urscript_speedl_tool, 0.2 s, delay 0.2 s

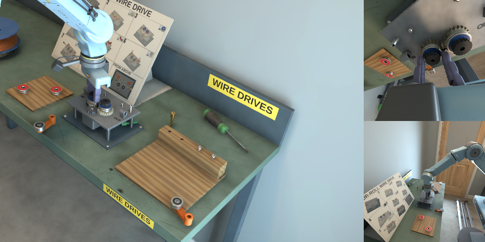R -172 618 945, -2 100 -1, 56 0 -83, 32. Base. Camera 707, 8 59 81, 99 -14 0

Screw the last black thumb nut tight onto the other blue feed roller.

speedl(in_tool([-0.030, 0.003, 0.001, 0.00, 0.00, -2.16]), a=5)
rq_move(142)
set_base([0.000, 0.000, 0.00])
